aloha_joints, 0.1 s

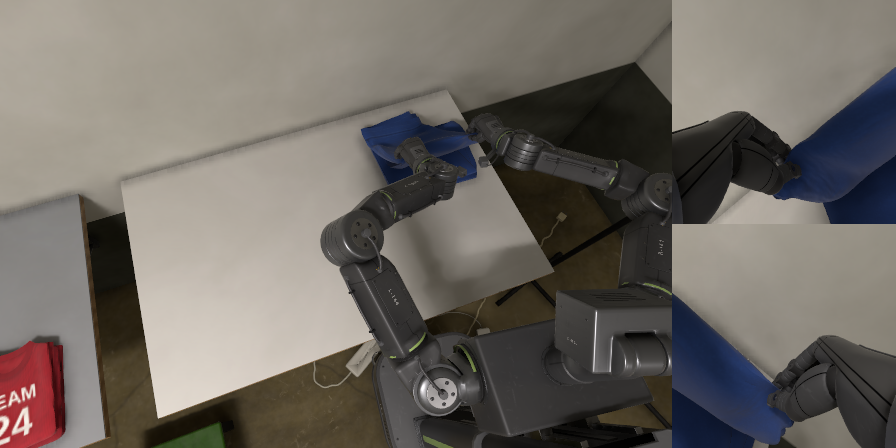R joints 96 38 -96 97 40 -55 70, 666 -114 170, 39 5 -92, 91 12 40, 0, tips 14 30 104, 18 42 106, 4 42 105, -11 39 103, -24 73 92. L joints 116 24 -119 101 45 -67 102, 633 76 169, 39 5 -92, -91 -12 -39, 1, tips 17 -34 103, 19 -49 107, 7 -46 105, -11 -39 103, -23 -41 92. Torso joints 619. Base. Camera 87 400 1080, 39 -9 -92, -21 -98 1
[2.016, 0.414, -2.083, 1.759, 0.794, -1.168, 1.776, 0.02, 0.017, -0.034, 0.103, 0.019, -0.049, 0.107, 0.007, -0.046, 0.105, -0.011, -0.039, 0.103, -0.023, -0.041, 0.092, 1.683, 0.669, -1.671, 1.685, 0.695, -0.959, 1.221, 0.00, 0.014, 0.030, 0.104, 0.018, 0.042, 0.106, 0.004, 0.042, 0.105, -0.011, 0.039, 0.103, -0.024, 0.073, 0.092, 0.619, 0.000, 0.000, 0.000]

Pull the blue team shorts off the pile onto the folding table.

[2.043, 0.407, -2.100, 1.754, 0.720, -1.171, 1.819, 0.00, 0.020, -0.072, 0.076, 0.015, -0.019, 0.091, 0.004, -0.034, 0.098, -0.011, -0.039, 0.102, -0.023, -0.040, 0.092, 1.684, 0.664, -1.653, 1.672, 0.607, -0.935, 1.258, 0.00, 0.020, 0.071, 0.076, 0.015, 0.017, 0.091, 0.004, 0.029, 0.097, -0.010, 0.038, 0.102, -0.023, 0.073, 0.093, 0.619, 0.000, 0.000, 0.000]
